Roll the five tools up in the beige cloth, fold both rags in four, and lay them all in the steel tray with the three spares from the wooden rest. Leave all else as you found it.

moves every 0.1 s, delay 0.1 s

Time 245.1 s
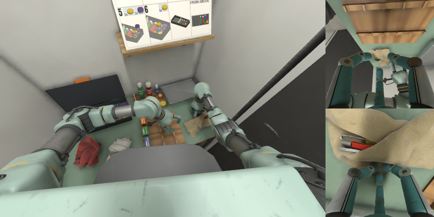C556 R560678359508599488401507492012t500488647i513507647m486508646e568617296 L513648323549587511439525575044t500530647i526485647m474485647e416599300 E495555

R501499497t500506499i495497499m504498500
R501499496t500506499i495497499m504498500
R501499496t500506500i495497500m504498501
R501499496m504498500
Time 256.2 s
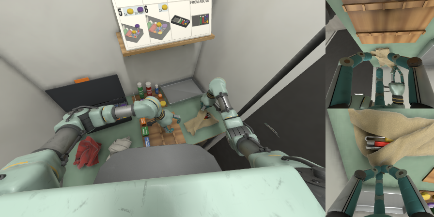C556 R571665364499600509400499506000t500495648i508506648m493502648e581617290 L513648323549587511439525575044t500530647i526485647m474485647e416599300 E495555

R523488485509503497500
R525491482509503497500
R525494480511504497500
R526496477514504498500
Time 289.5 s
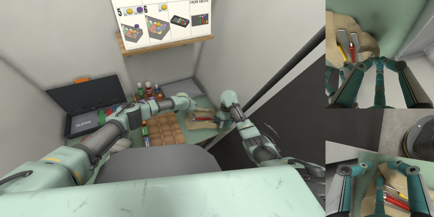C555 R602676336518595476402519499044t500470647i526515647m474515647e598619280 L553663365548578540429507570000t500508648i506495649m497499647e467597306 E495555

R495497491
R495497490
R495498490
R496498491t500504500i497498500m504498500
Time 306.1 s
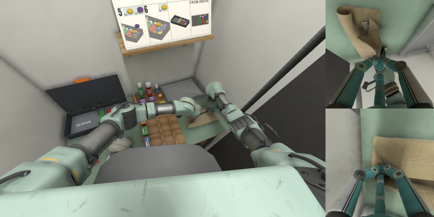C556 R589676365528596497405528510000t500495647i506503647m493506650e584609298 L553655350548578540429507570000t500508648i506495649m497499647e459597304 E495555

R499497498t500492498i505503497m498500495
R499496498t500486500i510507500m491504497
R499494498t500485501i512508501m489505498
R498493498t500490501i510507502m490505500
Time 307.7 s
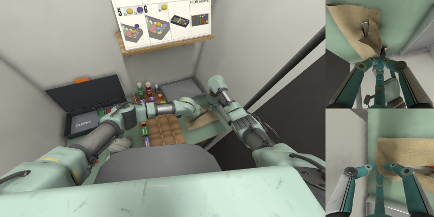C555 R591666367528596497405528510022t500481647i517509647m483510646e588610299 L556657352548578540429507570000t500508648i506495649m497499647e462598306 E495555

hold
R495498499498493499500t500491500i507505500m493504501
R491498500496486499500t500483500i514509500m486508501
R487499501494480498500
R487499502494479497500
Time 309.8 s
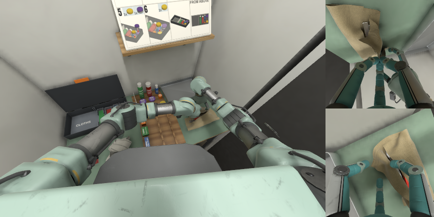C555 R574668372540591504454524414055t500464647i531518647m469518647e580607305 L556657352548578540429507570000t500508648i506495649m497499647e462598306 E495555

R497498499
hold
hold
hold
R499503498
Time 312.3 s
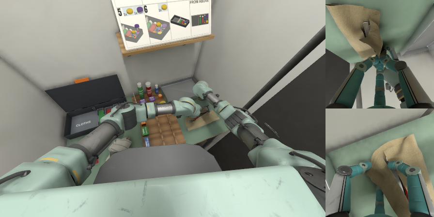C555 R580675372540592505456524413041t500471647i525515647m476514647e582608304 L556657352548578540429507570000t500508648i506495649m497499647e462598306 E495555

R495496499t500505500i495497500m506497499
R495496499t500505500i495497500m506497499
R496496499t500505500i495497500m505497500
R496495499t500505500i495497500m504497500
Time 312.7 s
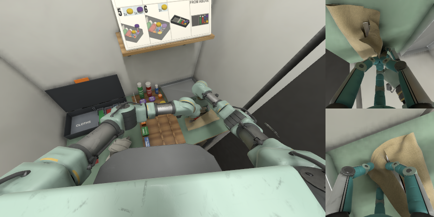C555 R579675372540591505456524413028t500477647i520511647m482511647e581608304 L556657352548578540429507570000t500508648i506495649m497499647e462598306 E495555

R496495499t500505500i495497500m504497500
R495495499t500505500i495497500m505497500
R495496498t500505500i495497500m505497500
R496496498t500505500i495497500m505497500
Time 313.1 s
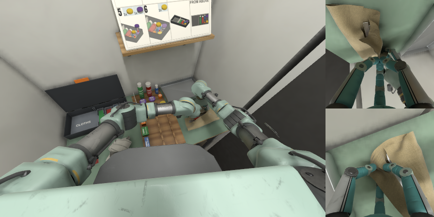C555 R578674372540591505456524413014t500484647i513508647m488507647e581608304 L556657352548578540429507570000t500508648i506495649m497499647e462598306 E495555

R496496498t500505500i495497500m505497500
R496497499t500505500i495497500m505497500
R495498499t500505500i495497500m505497500
R495499499t500505500i494497499m506497499
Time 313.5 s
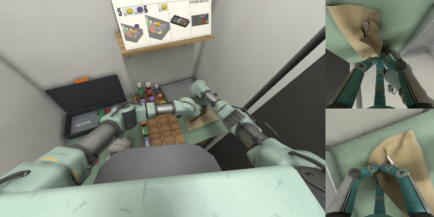C555 R577674372540591505456524413005t500488647i509505647m492505648e580608304 L556657352548578540429507570000t500508648i506495649m497499647e462598306 E495555

R495500498t500506500i493496499m507496499
R495500498t500507499i493496498m508495498
R495499498t500504498i496498498m505497497
Rt500513494i484491491m517490490
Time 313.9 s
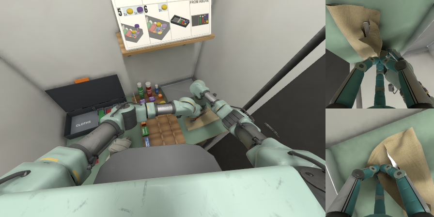C555 R576674372540591505456524413003t500490649i508505649m492505650e579608305 L556657351548578540429507570000t500508648i506495649m497499647e462598306 E495555

Rt500521488i474485482m527485481
Rt500526484i468482474m533481473
hold
hold
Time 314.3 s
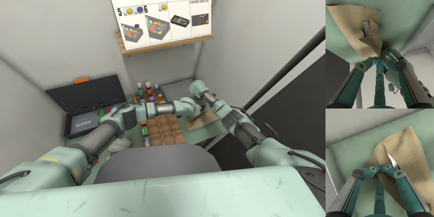C555 R575674372540591505456524413001t500491648i508504649m493504649e579608305 L556657352548578540429507570000t500508648i506495649m497499647e462598306 E495555

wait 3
R502494497503505502500
R505490496505509504500 L499498498
R508486495507513505500
R510485494508515506500 L499498497
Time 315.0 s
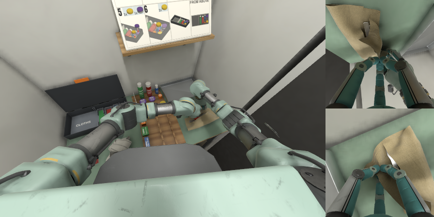C555 R576673372539592505452525416001t500491648i508504649m493504649e581609304 L556657351548578540429507570000t500508648i506495649m497499647e462598306 E495555

R510485494508515506500 L499499497
R509484495508515506500 L499499497
R509484495508515506500
R508485495508515506500 L499498497
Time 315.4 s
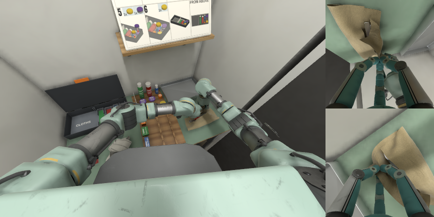C555 R579669370533594508438528427001t500491648i508504649m493503649e586609300 L556657351548578540429507570000t500508648i506495649m497499647e462598306 E495555

R509486492507514506500 L500498495
R509488490506513506500 L501499493
R510489488506512506500 L502499492
R510490488506512505500 L502499491
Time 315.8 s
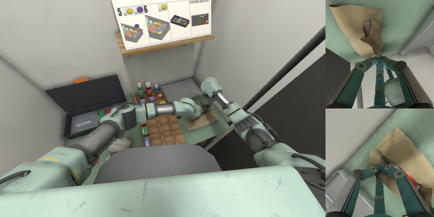C555 R582665369528595511425529441001t500491648i508504649m493503649e592610297 L556657350548578540429507570000t500508648i506495649m497499647e462599306 E495555

R510490487506511505500 L502499491
R509491487505511505500 L501500491
R509493487505511505500 L502501491
R508497486504510506500 L502502490
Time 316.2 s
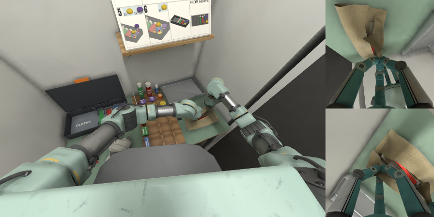C555 R585662365524596514416528453001t500491648i508504649m493503649e597610292 L557657348548578540429507570000t500508648i506495649m497499647e462600305 E495555

R508498486505510505500 L502503489
R507499485505509505500 L502503488
R507499486505509505500 L503503488
R506500486504509505500 L503502488
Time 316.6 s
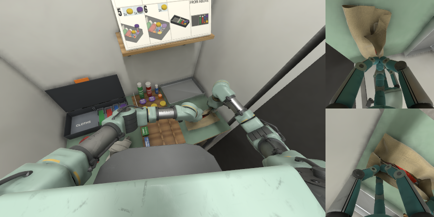C555 R588662360519597517409524466001t500491648i508504649m493503649e604611284 L558658344548578540429507570000t500508648i506495649m497499647e462602304 E495555

R504499490
L500500495
hold
hold
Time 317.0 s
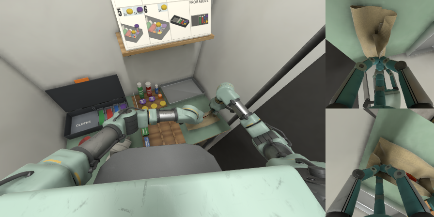C555 R589663358517597518406522473001t500491648i508504649m493503649e605612282 L559659342548578540429507570000t500508648i506495649m497499647e463603303 E495555

hold
R500498498
R501500496 L500501496
R502503493 L501505493
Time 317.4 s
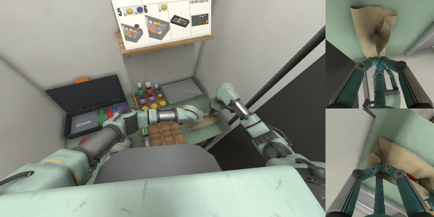C555 R589663358517597518406522473001t500491648i508504649m493503649e606612281 L559659342548578540429507570000t500508648i506495649m497499647e463603303 E495555

R503506491 L502509490
R503508489 L503511489
R503509489 L503513488
R503509490 L503513489
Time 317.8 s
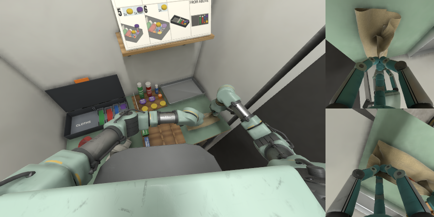C555 R590665356517597518406522472001t500491648i508504649m493503649e607612280 L560662340548578540429507570000t500508648i506495649m497499647e463605302 E495555

R503510491e499506491 L502513490
R503510491 L501514490
R502510492 L501513491
R501508493 L501511493
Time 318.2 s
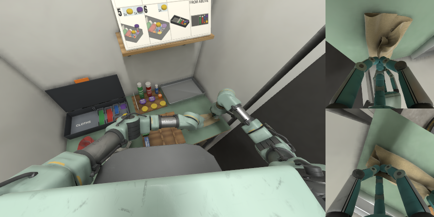C555 R592668353517597518406522472001t500491648i508504649m493503649e607614276 L561667337548578540429507570000t500508648i506495649m497499647e465608299 E495555

R501507495 L501509494
R500506496 L500508495
R500505496t500522486i471484478m529485477 L500506496t500477485i471519476m524513480
Rt500511492i485491488m515492487 Lt500489492i485511487m511506490
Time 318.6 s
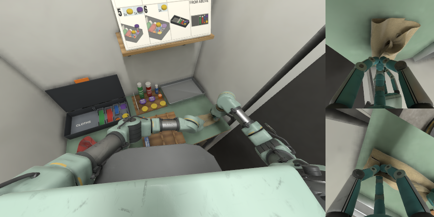C555 R592672351517597518406522473001t500491648i508504649m493503649e607615275 L561671335548578540429507570000t500508648i506495649m497499647e466610297 E495555

Rt500497497i501501496m499502496 Lt500502497i502501495m495497498
Rt500492499i507504498m492506498 Lt500507498i508497497m489493500
Rt500491500i508505499m492506499 Lt500508499i509497498m488492501
Rt500492501m492506500 Li507497500m492494501
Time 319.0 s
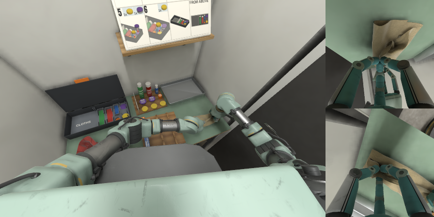C555 R592673351517597518406522472005t500489646i509505646m491505646e607615274 L562672335548578540429507570003t500511646i508495646m493497645e466610296 E495555

Rt500497500i503502500m497502500 Lt500502501i503498501m497498501
Rt500501500
R500498497t500501500 L499499497
R501499494t500501500 L500499495
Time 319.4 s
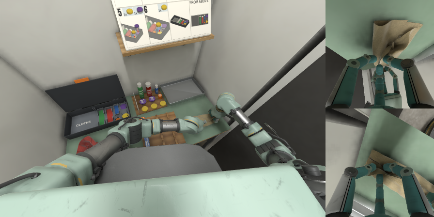C555 R592673351517597518406522472019t500482647i515509646m484509646e607615274 L562672335548578540429507570017t500516647i514492647m486492646e466610296 E495555

R502499491 L501500492
R502499489 L502500491
R502499489 L502500490
R502500489 L502500491
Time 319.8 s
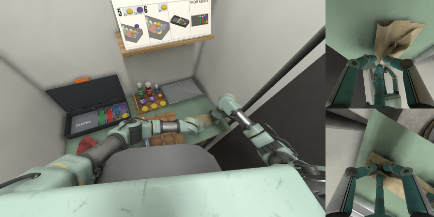C555 R593673349517597518406522473019t500483647i515509646m485509646e609615272 L562672333548578540429507570017t500516647i514491647m486492647e466611296 E495555

R503500489 L502500491
R503499489 L502500491
R504497487 L501498488
R504494483 L500495483
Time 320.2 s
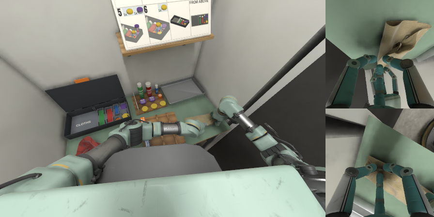C555 R594673345517597518406522473019t500483647i515509646m485509646e611614269 L563673330548578540429507570017t500516647i514491647m486492647e467612294 E495555

R504492484m501500500 L499493483
L498494488
hold
hold
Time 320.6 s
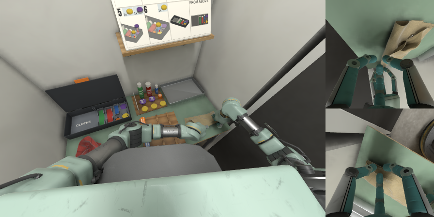C555 R596672341517597518406522473018t500483647i515509646m485509646e614613266 L563672326548578540429507570017t500516647i514491647m486492647e466614293 E495555

hold
hold
hold
R498491499t500491500i507504500m492504500 L495491498t500507500i506497500m494497500
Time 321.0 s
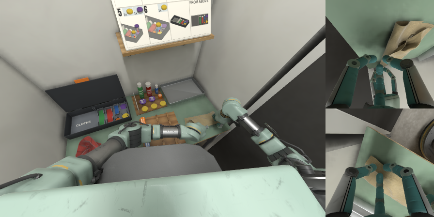C555 R596672341517597518406522473018t500483647i515509646m485509646e614613266 L563672326548578540429507570017t500516647i514491647m486492647e466614293 E495555

R496484499t500489500i509505500m490505500 L491484498e491494509
R495478500 L488479499
R493477500500501501500t500498500i503502501m497502501 L486478500499500500500
R490479502500506504500t500493500i508504500m493505500 L481480502496502500500t500506500i505497500m495497500
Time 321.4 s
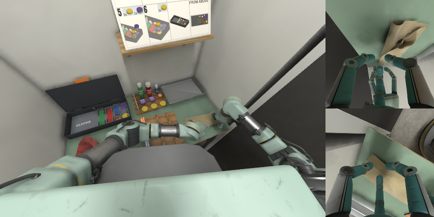C555 R595668341517597518406522473036t500473647i522513646m478513646e615612267 L561668326548578540429507570028t500522647i519489647m481489647e463613295 E495555

R487484502500511508500t500485500i514508500m486508500 L474483505493504501500
R485487503500514512500t500485500e495502506 L470485506490506501500
R484488503500516513500t500490500 L468486507489506501500
R484489503500516514500 L468486507488507501500
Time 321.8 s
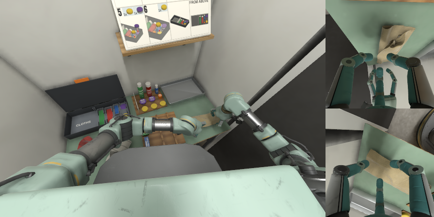C555 R591663342512598517403515481061t500461647i533519646m467519647e615610269 L554663327548581534431511572039t500528647i523486647m477487647e455609300 E495555

R484489503500516513500 L469487507488507501500
R484489503500516513500 L469486507488507501500
R484490502500516513500 L470487507489506501500
R488492501500512509500 L478490505492504501500
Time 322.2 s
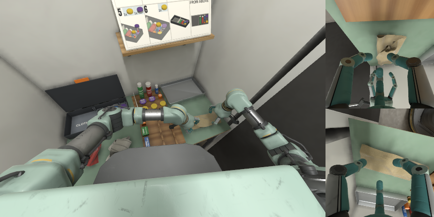C555 R586660343500599516400500500069t500457647i537521646m463521646e615611270 L544659329549585519437520575040t500528647i524486647m476486647e446601306 E495555

hold
R497497499500502502500 L495497499
hold
hold
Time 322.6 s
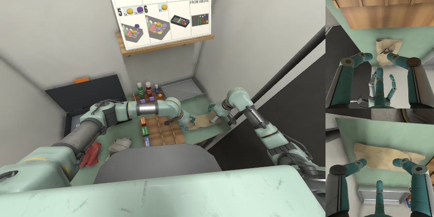C556 R580657342493598516401492510069t500457647i537521646m463521646e612609269 L536655329549586511439525575040t500528647i524486647m476486647e438596306 E495555

hold
R497500499499501499500t500492500i507504500m493504500
R495501499498502499500t500483500i515509500m486509500
R493502499497503499500t500476500i521512500m479512500
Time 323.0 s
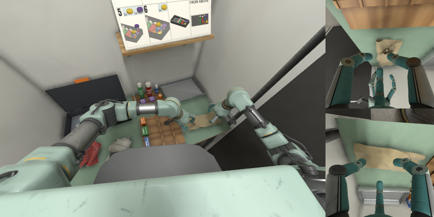C555 R583658344493599516401492511076t500454647i540523646m460523647e614611270 L538657330549587511439525575040t500528647i524486647m476486647e441597309 E495555

R493503498497503499500t500474500i524514500m476514500
R493503498497503499500t500478500i522513500m478513500
R493504498497503499500t500487500
R493503498498503499500t500493500
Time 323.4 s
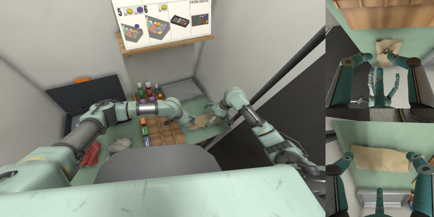C555 R581660343495599512401493514139t500423647i568539647m432539647e613611272 L539657330549587511439525575040t500528647i524486647m476486647e441597309 E495555

R493503498498503499500t500495499
R493503498498503498500t500497499
R493503498497503498500t500499500
R493503498497503499500
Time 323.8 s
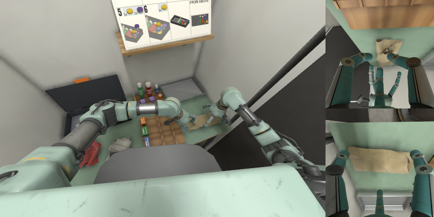C555 R579662343497599510402495518142t500418646i571541647m429541647e611612274 L539657330549587511439525575040t500528647i524486647m476486647e441597309 E495555

R493504498497503499500
R494504499
R496505499498502499500
R497505499498502499500
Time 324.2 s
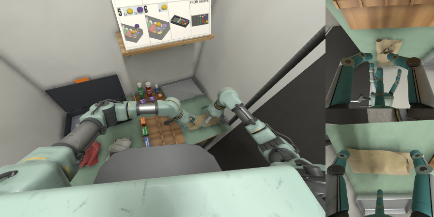C555 R577664343498600507402497521142t500418647i571541647m429541647e609613276 L539657330549587511439525575040t500528647i524486647m476486647e441597309 E495555

R497506498498502499500e491505504
R497506498498501499500e490506503
R497506498498501499500
R497506499498501499500
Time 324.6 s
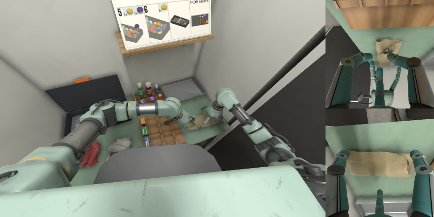C555 R577666343499600504403498523142t500418647i571541647m429541647e607614276 L539657330549587511439525575040t500528647i524486647m476486647e441597309 E495555

R497506499498502500500
R497506499498502500500
R497506499
R497506499498501499500
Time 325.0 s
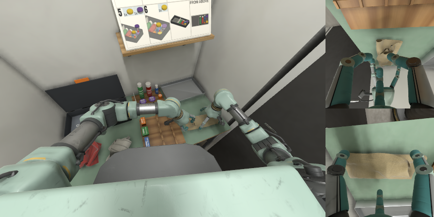C555 R576669343499600502403499525142t500418647i571541647m429541647e605615277 L539657330549587511439525575040t500528647i524486647m476486647e441597309 E495555

R497506499498501499500
R498507499
R498509499
R499510499
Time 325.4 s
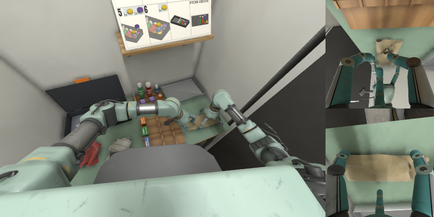C555 R575671343500600500403500526142t500418647i571541647m429541647e604616278 L539657330549587511439525575040t500528647i524486647m476486647e441597309 E495555

R499511499
R499511499
R499511498
R499511498
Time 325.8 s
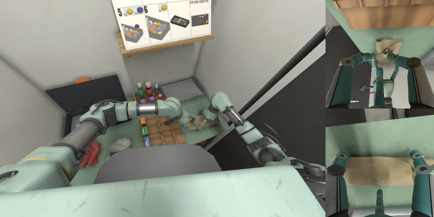C555 R575676343500600500403500526142t500418647i571541647m429541647e602618277 L539657330549587511439525575040t500528647i524486647m476486647e441597309 E495555

R499511498
R499507499
hold
hold
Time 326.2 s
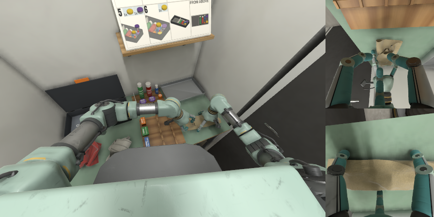C555 R575679343500600500403500526142t500418647i571541647m429541647e601619277 L539657330549587511439525575040t500528647i524486647m476486647e441597309 E495555

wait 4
R499498500
hold
hold
hold
Rt500504500i496498500m504498500
R500499499t500512500i489494500m511494500
hold
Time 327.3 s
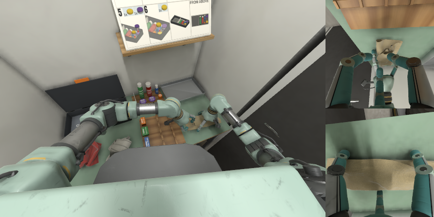C555 R575679343500600500403500526142t500419647i571541647m430541647e601619277 L539657330549587511439525575040t500528647i524486647m476486647e441597309 E495555

Rt500510499i491495499m508495499
Rt500506499i491495499m508495499
Rt500506500i490494500m509494500
Rt500506500i490494500m510494500
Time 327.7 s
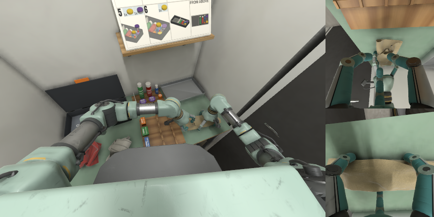C555 R575679343500600500403500526118t500432647i558533647m442534647e601619277 L539657330549587511439525575040t500528647i524486647m476486647e441597309 E495555

Rt500506500i490494500m510494500
Rt500507500i496497500m509494500
Rt500508500i496497500m504497500
Rt500508500m504497500
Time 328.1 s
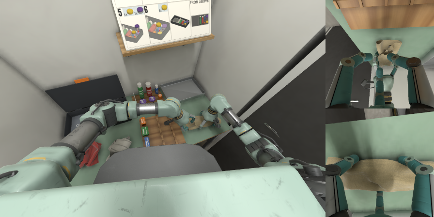C555 R575679343500600500403500526098t500439647i547527647m451528647e601619277 L539657330549587511439525575040t500528647i524486647m476486647e442597309 E495555

Rt500498500i497499500m503499500
Rt500501500i491496500m509495500
Rt500506500i486492499m515491499
Rt500510500i484492498m518490498
